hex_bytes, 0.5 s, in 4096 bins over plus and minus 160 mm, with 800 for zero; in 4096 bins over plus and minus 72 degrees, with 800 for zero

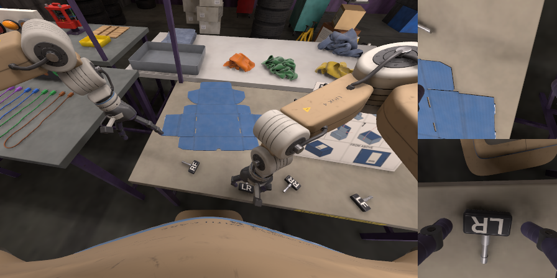R 142 518 146, 0 100 -1, -98 1 22, 70, tips 0 -44 147, 0 43 147. L -250 419 312, 21 98 0, -98 21 0, 126, tips 0 75 146, 0 -74 147. Base. Head 0 55. Camera 551, 0 82 57, 100 0 0

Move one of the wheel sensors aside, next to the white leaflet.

8017FC8D78017FB7FDB1380089280080075C800800800800800800800000800800800800800800800800800800800
